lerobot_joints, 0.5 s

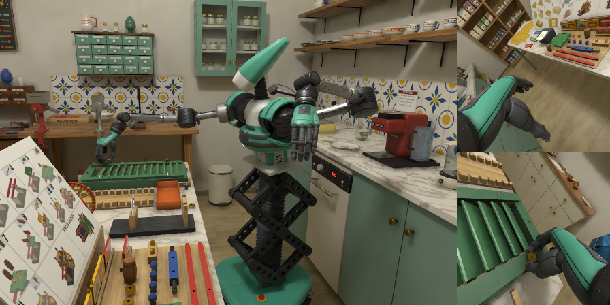R joints 83 31 -60 47 74 -60 -14, 725 -255 926, 0 0 -100, 92 40 0, 19, tips 15 32 124, 24 64 125, 6 67 125, -10 40 66, -22 39 59. L joints 77 143 -50 125 93 -75 47, 235 567 1130, 1 0 -100, -57 -82 -1, 96, tips 15 12 123, 21 -106 124, 4 -106 125, -13 -107 122, -28 -104 102. Torso joints 232. Base. Camera 779 1340 1366, -38 -89 -25, -92 39 2
{"right_j1.pos": 82.8, "right_j2.pos": 30.7, "right_j3.pos": -59.8, "right_j4.pos": 46.8, "right_j5.pos": 73.9, "right_j6.pos": -60.4, "right_j7.pos": -14.3, "right_grip.pos": 20, "right_thumb_x.pos": 14.8, "right_thumb_y.pos": 31.6, "right_thumb_z.pos": 124.5, "right_index_x.pos": 24.0, "right_index_y.pos": 64.4, "right_index_z.pos": 125.4, "right_middle_x.pos": 6.4, "right_middle_y.pos": 67.3, "right_middle_z.pos": 124.9, "right_ring_x.pos": -9.8, "right_ring_y.pos": 39.8, "right_ring_z.pos": 65.5, "right_little_x.pos": -21.6, "right_little_y.pos": 38.7, "right_little_z.pos": 59.0, "left_j1.pos": 77.3, "left_j2.pos": 143.2, "left_j3.pos": -49.9, "left_j4.pos": 125.1, "left_j5.pos": 93.1, "left_j6.pos": -75.0, "left_j7.pos": 47.4, "left_grip.pos": 100, "left_thumb_x.pos": 15.1, "left_thumb_y.pos": 12.0, "left_thumb_z.pos": 123.1, "left_index_x.pos": 21.1, "left_index_y.pos": -105.7, "left_index_z.pos": 124.2, "left_middle_x.pos": 4.0, "left_middle_y.pos": -106.3, "left_middle_z.pos": 125.3, "left_ring_x.pos": -12.5, "left_ring_y.pos": -106.9, "left_ring_z.pos": 121.6, "left_little_x.pos": -28.2, "left_little_y.pos": -104.4, "left_little_z.pos": 102.2, "t1.pos": 232.0, "forward.pos": 0.0, "left.pos": 0.0, "turn_left.pos": 0.0}

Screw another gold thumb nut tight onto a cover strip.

{"right_j1.pos": 82.2, "right_j2.pos": 33.0, "right_j3.pos": -63.6, "right_j4.pos": 55.7, "right_j5.pos": 60.3, "right_j6.pos": -60.4, "right_j7.pos": 15.4, "right_grip.pos": 0, "right_thumb_x.pos": 17.8, "right_thumb_y.pos": 55.5, "right_thumb_z.pos": 114.6, "right_index_x.pos": 21.7, "right_index_y.pos": 51.2, "right_index_z.pos": 121.1, "right_middle_x.pos": 5.6, "right_middle_y.pos": 55.3, "right_middle_z.pos": 120.3, "right_ring_x.pos": -9.8, "right_ring_y.pos": 39.9, "right_ring_z.pos": 60.3, "right_little_x.pos": -20.1, "right_little_y.pos": 39.5, "right_little_z.pos": 54.8, "left_j1.pos": 77.2, "left_j2.pos": 143.2, "left_j3.pos": -49.8, "left_j4.pos": 125.2, "left_j5.pos": 93.1, "left_j6.pos": -75.0, "left_j7.pos": 47.5, "left_grip.pos": 100, "left_thumb_x.pos": 15.1, "left_thumb_y.pos": 12.0, "left_thumb_z.pos": 123.1, "left_index_x.pos": 21.1, "left_index_y.pos": -105.7, "left_index_z.pos": 124.2, "left_middle_x.pos": 4.0, "left_middle_y.pos": -106.3, "left_middle_z.pos": 125.3, "left_ring_x.pos": -12.5, "left_ring_y.pos": -106.9, "left_ring_z.pos": 121.6, "left_little_x.pos": -28.2, "left_little_y.pos": -104.4, "left_little_z.pos": 102.2, "t1.pos": 232.0, "forward.pos": 0.1, "left.pos": 0.0, "turn_left.pos": 0.0}
